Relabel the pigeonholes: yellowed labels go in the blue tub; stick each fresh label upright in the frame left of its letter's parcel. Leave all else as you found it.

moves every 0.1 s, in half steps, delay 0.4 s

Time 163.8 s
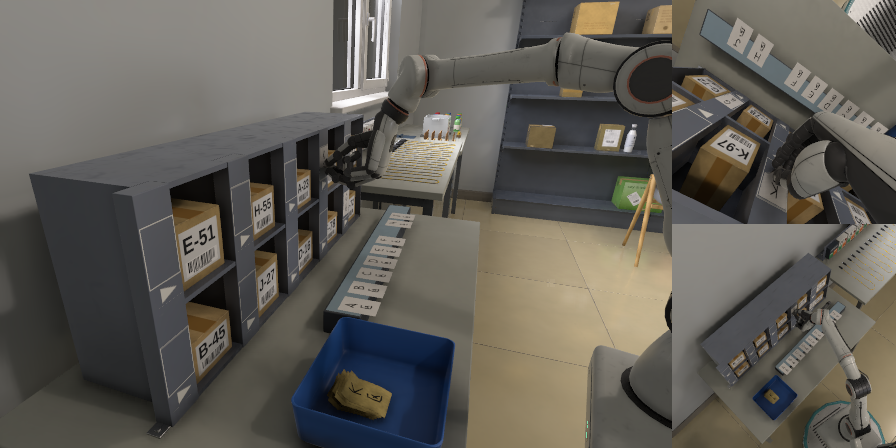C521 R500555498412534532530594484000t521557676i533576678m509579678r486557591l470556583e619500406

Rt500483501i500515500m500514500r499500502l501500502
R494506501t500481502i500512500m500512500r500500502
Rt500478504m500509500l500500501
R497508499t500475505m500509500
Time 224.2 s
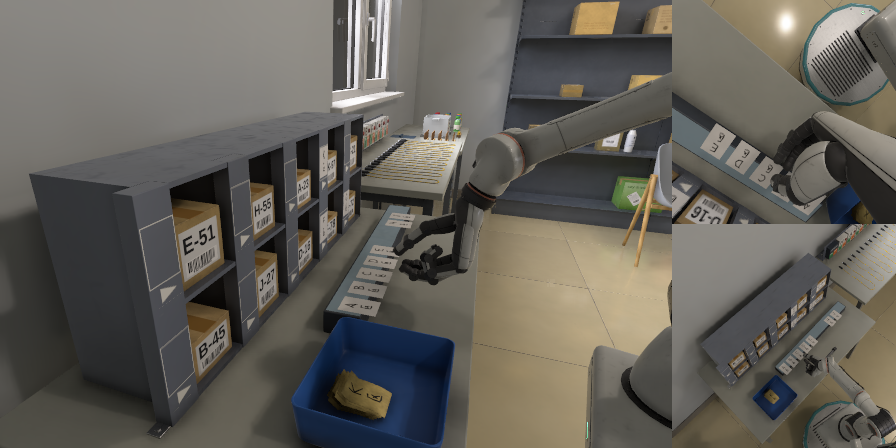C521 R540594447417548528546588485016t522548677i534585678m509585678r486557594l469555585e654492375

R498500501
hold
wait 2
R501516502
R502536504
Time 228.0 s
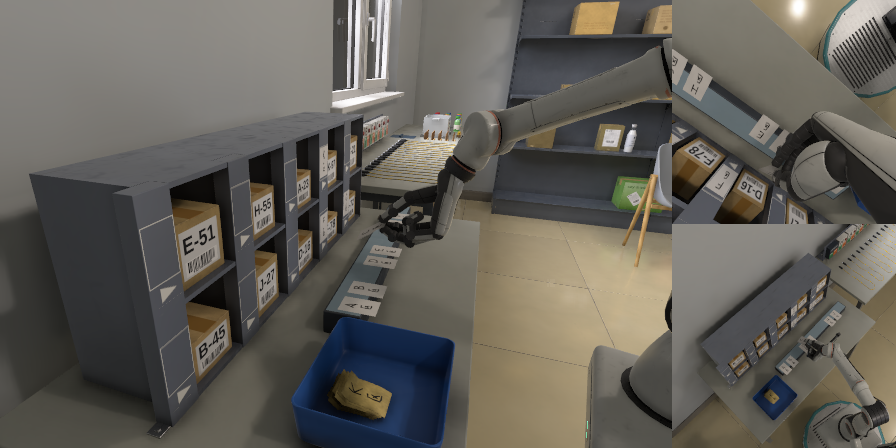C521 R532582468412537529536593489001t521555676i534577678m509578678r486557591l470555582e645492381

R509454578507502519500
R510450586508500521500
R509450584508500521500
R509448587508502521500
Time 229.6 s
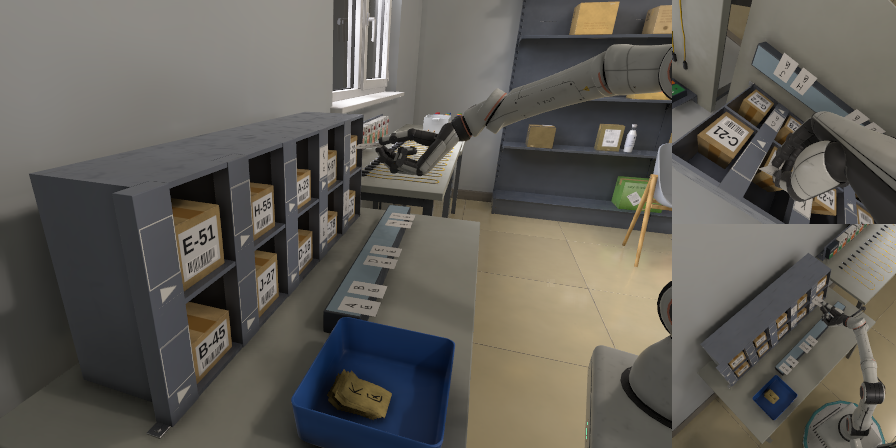C521 R534545528407487533488599504001t521555676i534577678m509578678r486557591l470555582e635497409

hold
hold
hold
hold
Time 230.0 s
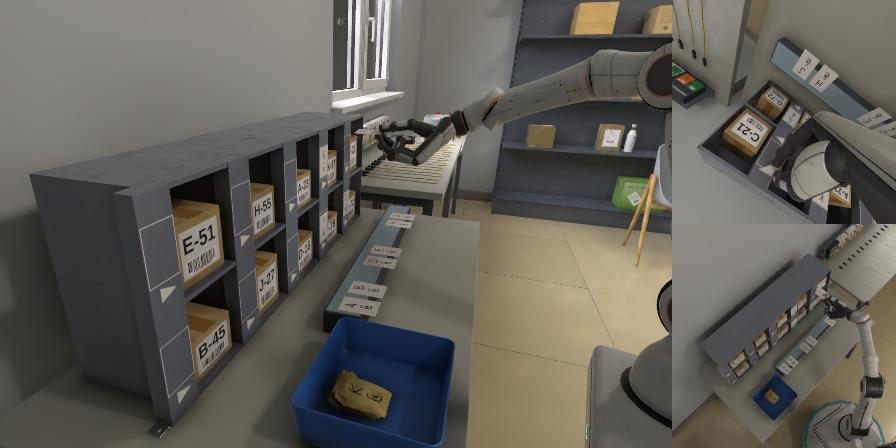C521 R535541536408480533481598507001t521555676i534577678m509578678r486557591l470555582e634499413

hold
R500498496
hold
hold
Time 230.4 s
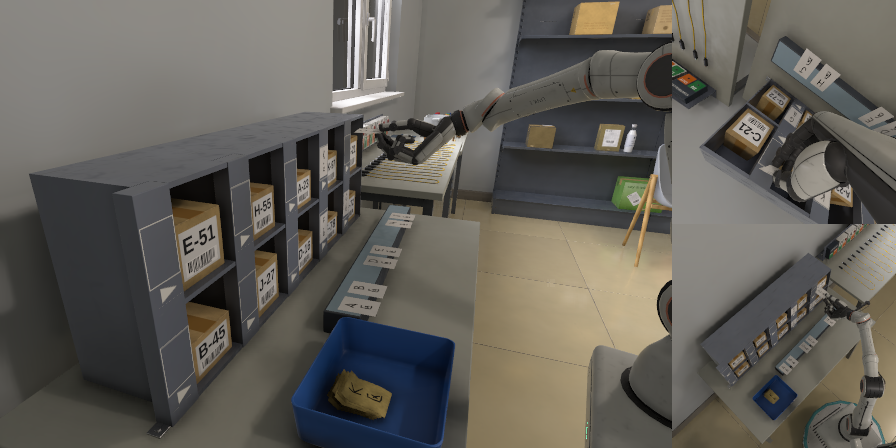C521 R535541536408479534481598507001t521555676i534577678m509578678r486557591l470555582e634499412

hold
R491506500501500515500
R484514503500498529500
R483518506501498530500
R489512505501498526500
R489512501501498521500
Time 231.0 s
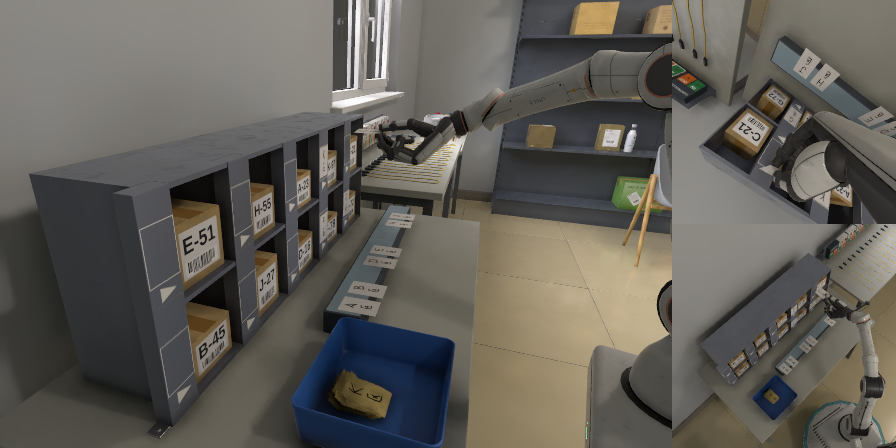C521 R534540535408478533479598507001t521555676i534577678m509578678r486557591l470555582e634499413

R488512503501500521500
R488522503
R488534503
R492528502496500491500
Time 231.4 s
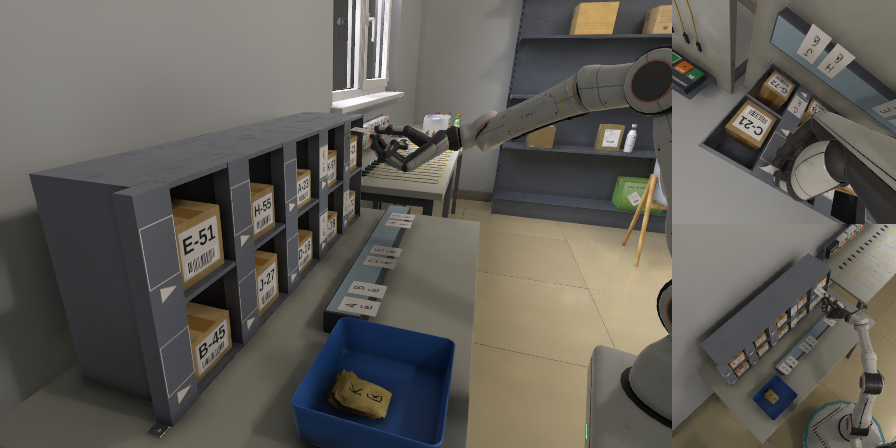C521 R531543537415459532459591506001t521555676i534577678m509578678r486557591l470555582e632502419

R494518501493500481500
R496508500491500478500
R496508500491500478500
R496504500492500479500
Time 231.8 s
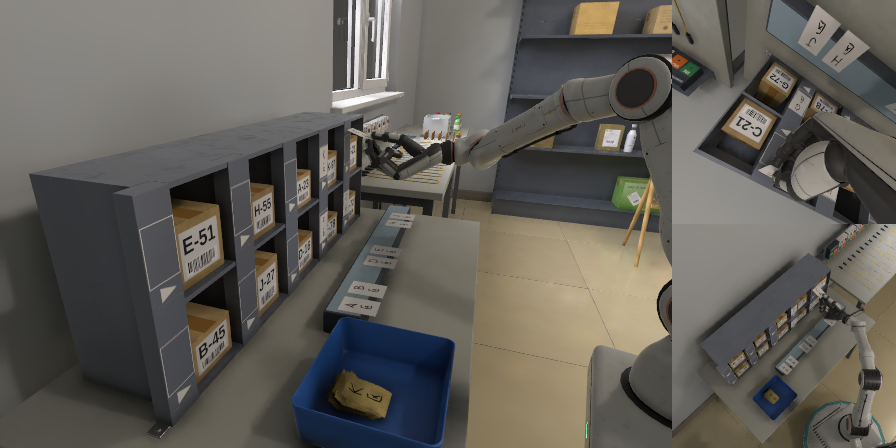C521 R528548538417454532453588506001t521555676i534577678m509578678r486557591l470555582e630504422

R496498500492500479500
R494496501490500480500
R496498500491500482500
R496498500493500481500
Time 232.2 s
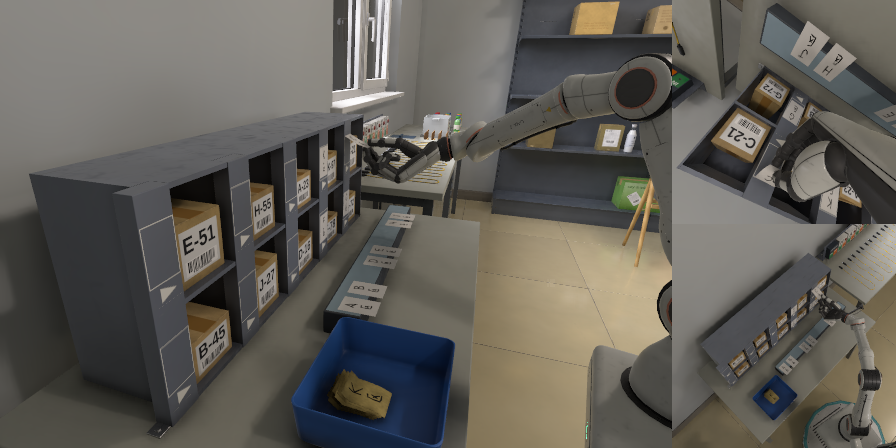C521 R527552538411470534468595501001t521555676i534577678m509578678r486557591l470555582e630503421

R496496500493500481500
R494496501493500481500
R494498501493500481500
R490498503493500481500
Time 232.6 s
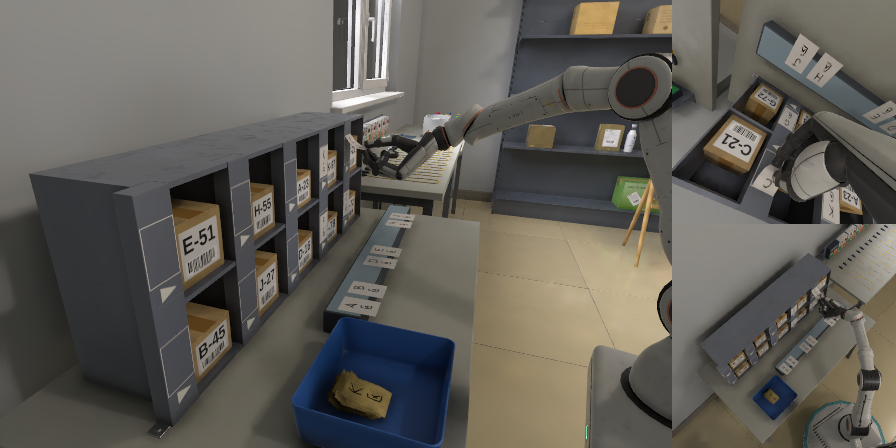C521 R525553539408486536483598495001t521555676i534577678m509578678r486557591l470555582e629503421

R488498503491500482500
R486498502491500482500
R484498503492500479500
R478496506491500476500
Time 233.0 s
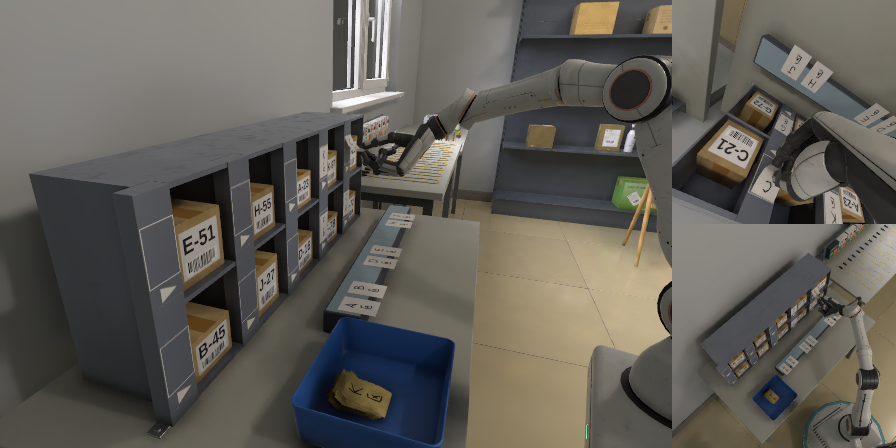C521 R524554539407501536498600490001t521555676i534577678m509578678r486557591l470555582e626505422

R477494507489500472500
R482496504491500478500
R488496503496500487500
R494496501497500495500
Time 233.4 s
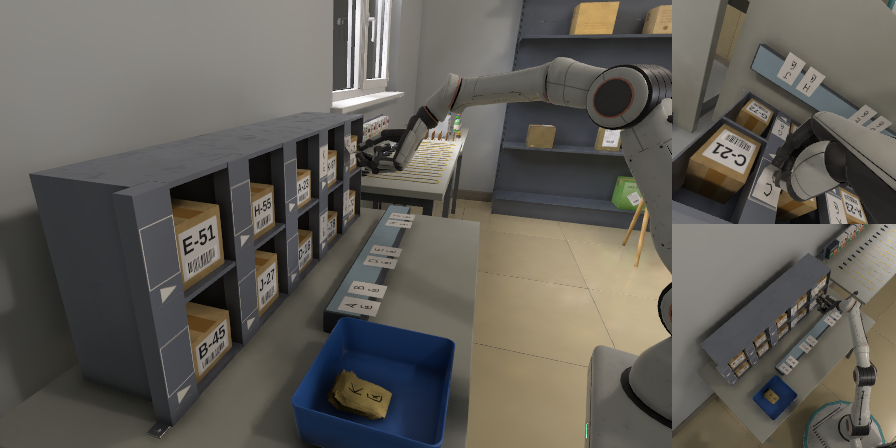C521 R521555540408519535514598484001t521555676i534577678m509578678r486557591l470555582e621510428

hold
R499498498
hold
hold
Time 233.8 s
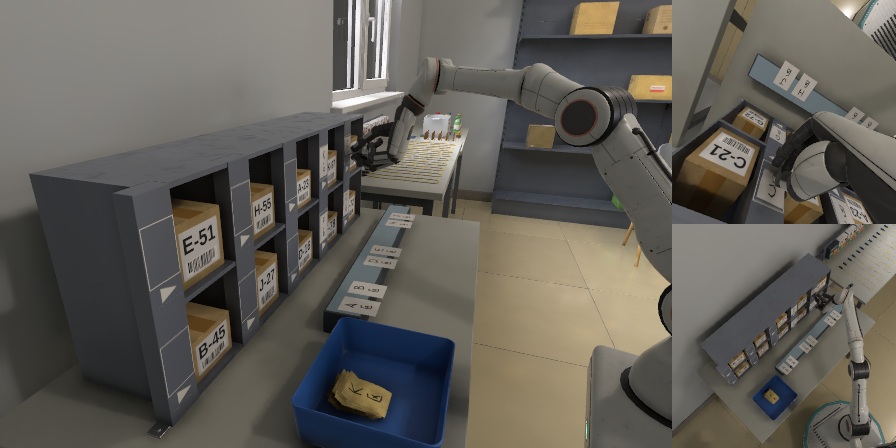C521 R517555542412534534528594479001t521555676i534577678m509578678r486557591l470555582e614518434

hold
R501498497502500499500
R503496501505500497500
R504496503507500497500
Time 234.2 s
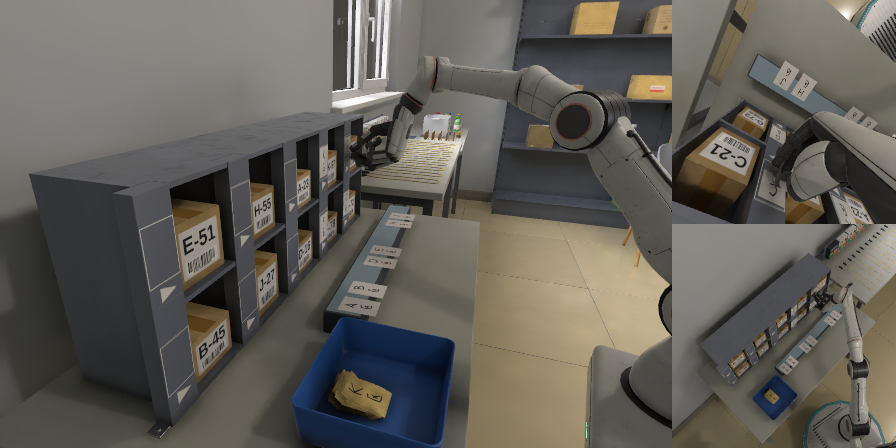C521 R517555542412534534528593478001t521555676i534577678m509578678r486557591l470555582e614518435

R502496504
R497498504
R495498503
R492498502
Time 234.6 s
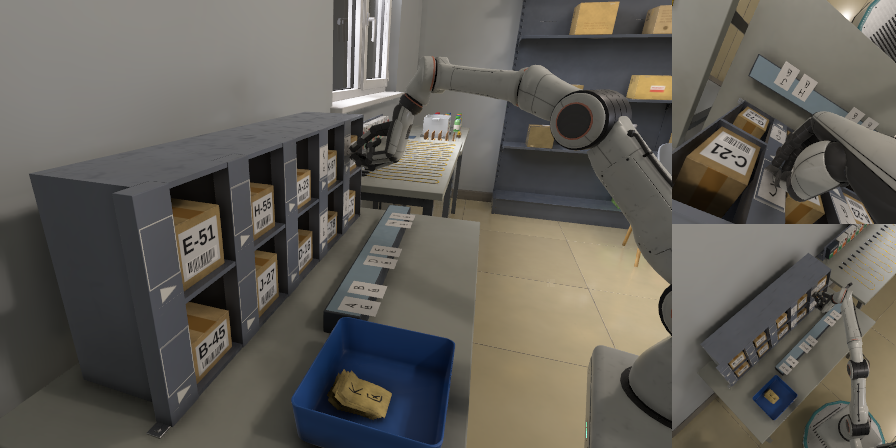C521 R517555542413534535529594481001t521555676i534577678m509578678r486557591l470555582e614517434

R502498499
R505500497
hold
hold
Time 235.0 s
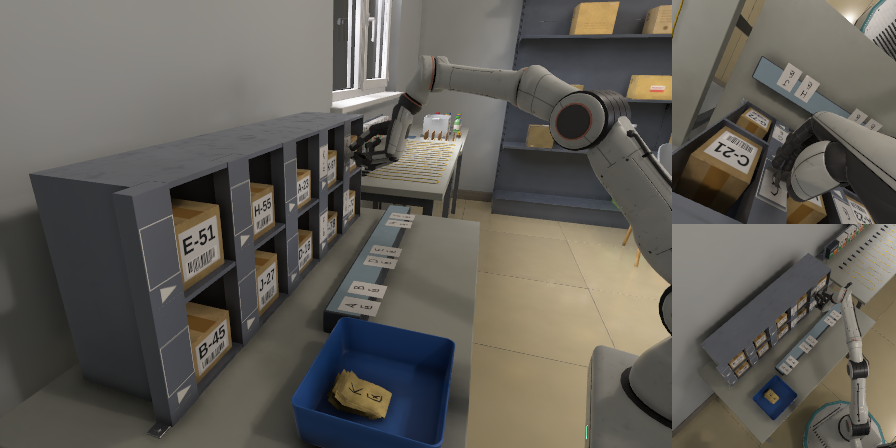C521 R517555543413535535530594482001t521554676i534577678m509577677r486557591l470555582e614518435

hold
hold
R497498499
R496498500
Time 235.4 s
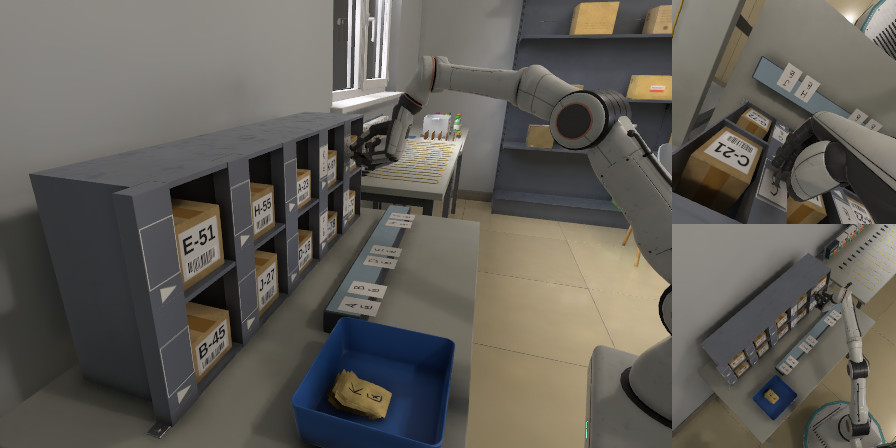C521 R517555543413534535530594482001t521555676i534577678m509577678r486557591l470555582e614518434

R494498501
R494498501
hold
R496500500
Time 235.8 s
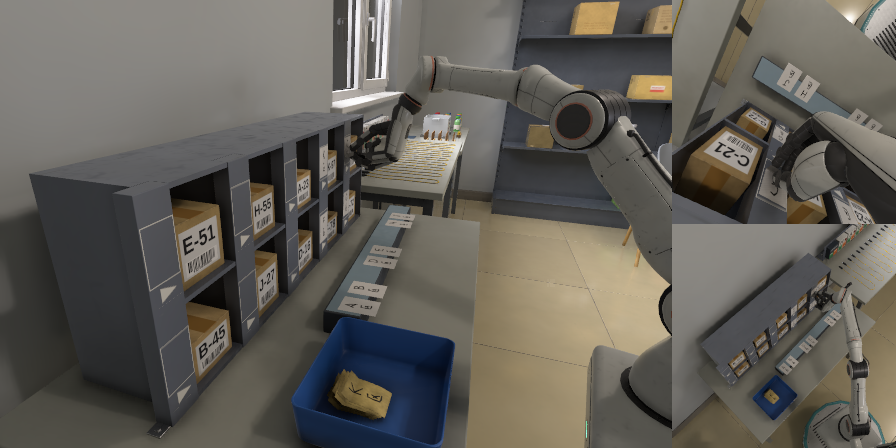C521 R516555543413534535530594482001t521555676i534577678m509577677r486557591l470555582e614518434

hold
hold
R493502499m500501500
R491502500m500499500
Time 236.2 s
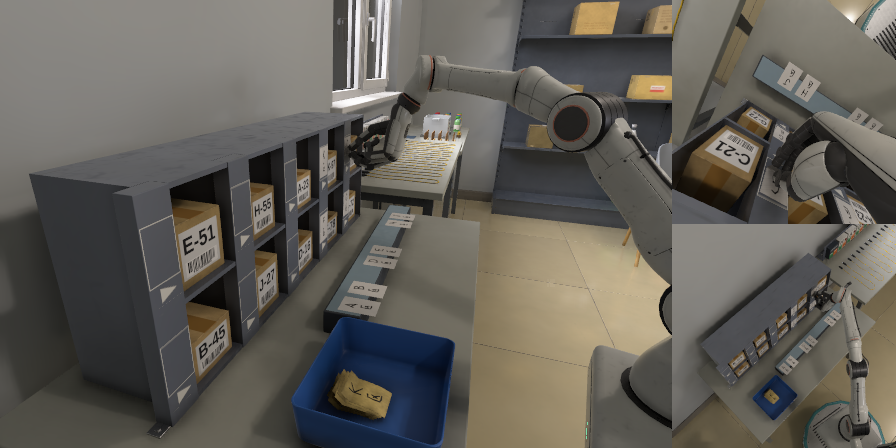C521 R516555543413534535530594482000t521555676i534577678m509576677r486557591l470555582e613519435

R491504500t500498500i500501500m500501500
R493506499t500497500i500502500m500501500
R493508499t500496500i500503500m500503500
R495508498t500495501i500504500m500504500
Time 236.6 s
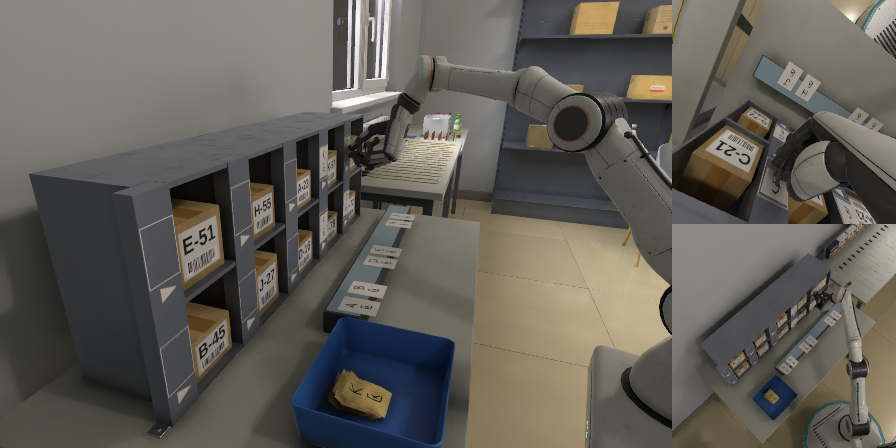C521 R516555543413534535529594482000t521556675i534577678m509577677r486557591l470555582e613519435

R496508497t500487501i500510500m500513501r500500501l500500501
R496508497t500480502i500513500m500518502r500500502
R498508496t500478502m500517501l500500502
R500506496t501477503m500513500
